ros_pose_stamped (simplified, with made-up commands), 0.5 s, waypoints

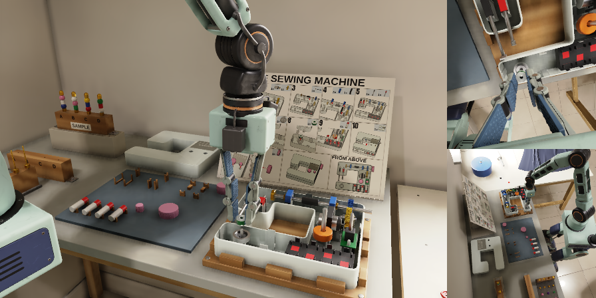R 368 -224 106, -2 0 -100, 26 -97 -1, 19. Base. Camera -104 -544 449, 74 56 -37, 60 -80 -2
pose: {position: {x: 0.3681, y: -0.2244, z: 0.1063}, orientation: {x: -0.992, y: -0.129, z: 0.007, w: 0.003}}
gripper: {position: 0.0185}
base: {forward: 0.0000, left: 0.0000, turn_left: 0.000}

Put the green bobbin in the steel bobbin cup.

pose: {position: {x: 0.3683, y: -0.2240, z: 0.0816}, orientation: {x: -0.992, y: -0.129, z: 0.007, w: 0.003}}
gripper: {position: 0.0089}
